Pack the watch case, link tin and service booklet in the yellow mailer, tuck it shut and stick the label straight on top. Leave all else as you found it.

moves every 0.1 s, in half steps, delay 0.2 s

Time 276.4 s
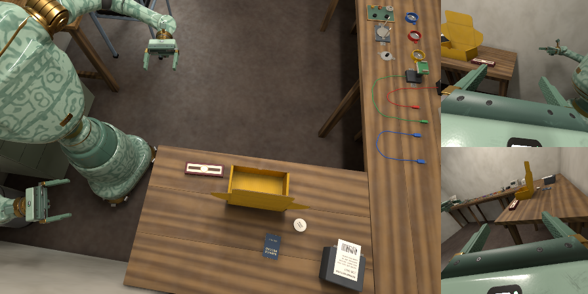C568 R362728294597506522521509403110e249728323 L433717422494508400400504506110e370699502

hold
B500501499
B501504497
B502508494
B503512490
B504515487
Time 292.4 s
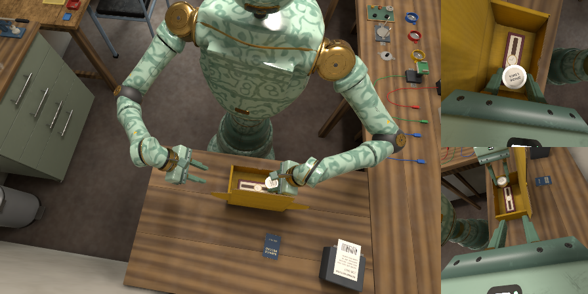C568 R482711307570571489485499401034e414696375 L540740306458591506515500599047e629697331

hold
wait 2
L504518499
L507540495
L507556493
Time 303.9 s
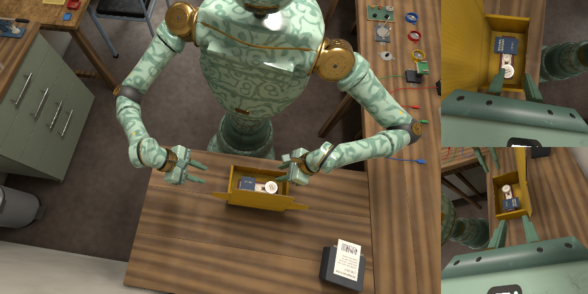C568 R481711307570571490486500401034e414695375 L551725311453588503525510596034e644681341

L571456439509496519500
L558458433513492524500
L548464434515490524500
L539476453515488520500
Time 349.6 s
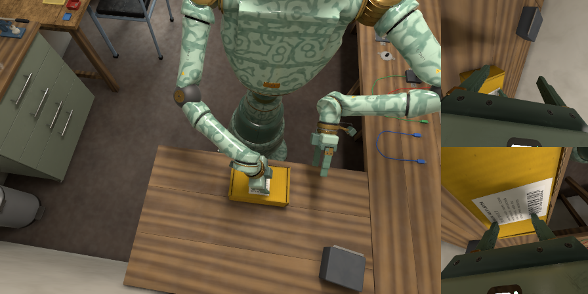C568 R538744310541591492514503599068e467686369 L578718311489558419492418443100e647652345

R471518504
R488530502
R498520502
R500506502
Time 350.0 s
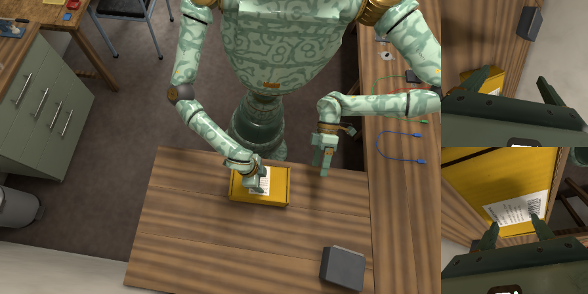C568 R531744311542590491514503599068e462686371 L578718311489557419492418443100e647652345

R498490502
R494474501
R477476503
R463496507
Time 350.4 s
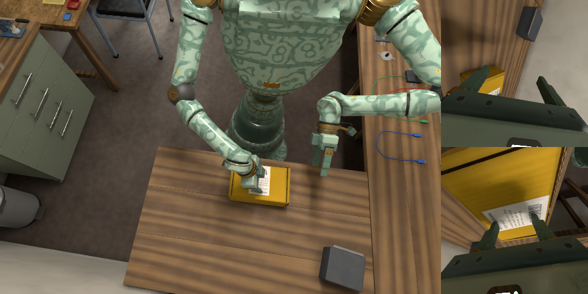C568 R531744311542591492514503599068e462686371 L578718311489557419492418443100e647652345

R471518506
R488528502
R498522500
R500504500
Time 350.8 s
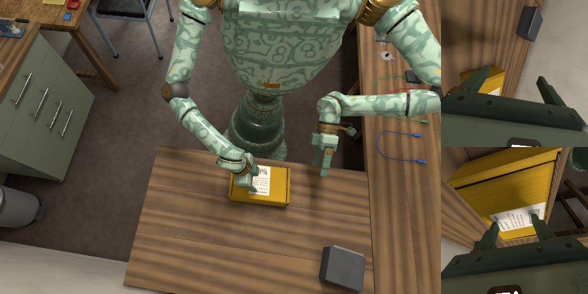C568 R525744312542590491514503599068e458686373 L578718311489557419492418443100e647652345

R500490500
R498468502
R485442506
R466430515500500500532
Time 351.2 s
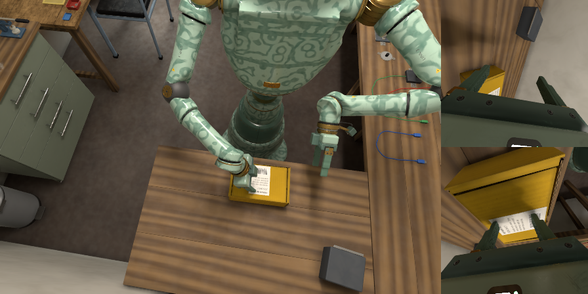C568 R525744312542590492514503599068e457686373 L578718311489557419492418443100e647652345

R438444526
R416466535500498500500
R406478539
R405482541
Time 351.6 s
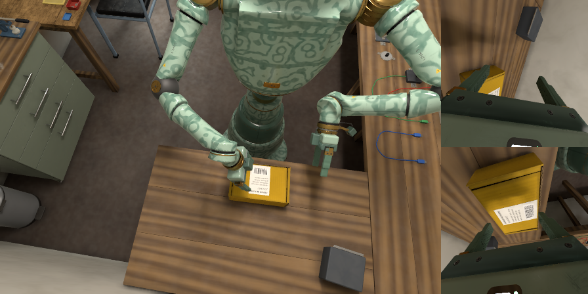C568 R518732315542591491514503599100e447681374 L578718311489557419493418443100e647652345

R410482540500500500500
R418484535
R438488526
R459492516
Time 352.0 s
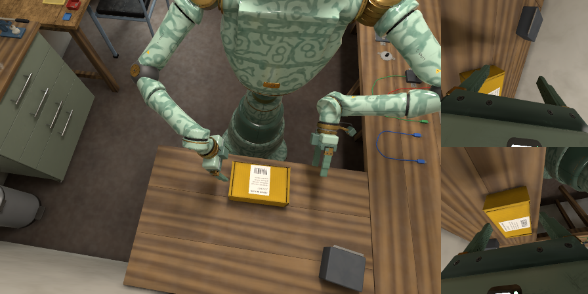C568 R496727324542590491514504599100e428675389 L578718311489557419492418443100e647652345

R481496509
hold
hold
R500500500
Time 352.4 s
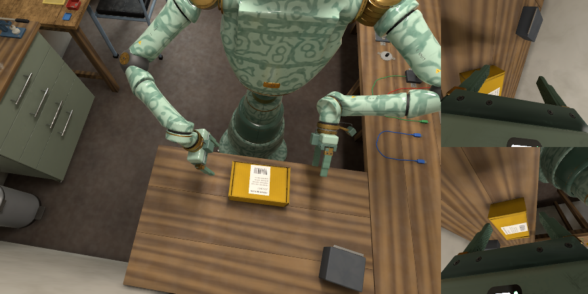C568 R488726327542590491514503599100e425673392 L578718311489557419492418443100e647652345

hold
hold
hold
hold
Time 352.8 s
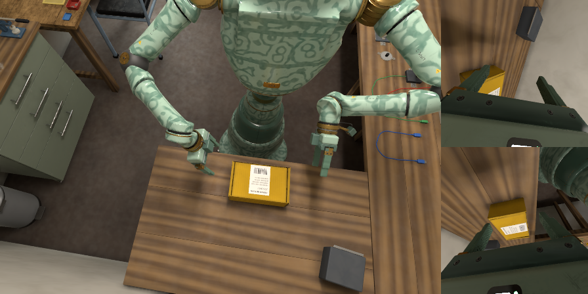C568 R488726327542590491514503599100e425673392 L578718311489557419492418443100e647652345

hold
hold
hold
hold
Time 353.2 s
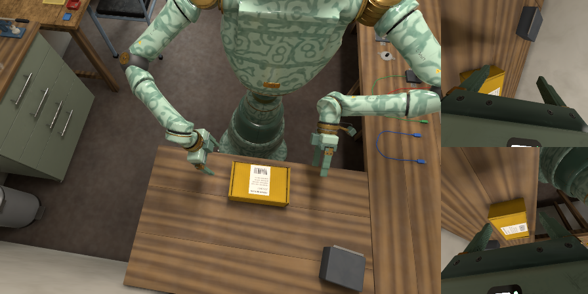C568 R488726327542590491514503599100e425673392 L578718311489557419492418443100e647652345

done
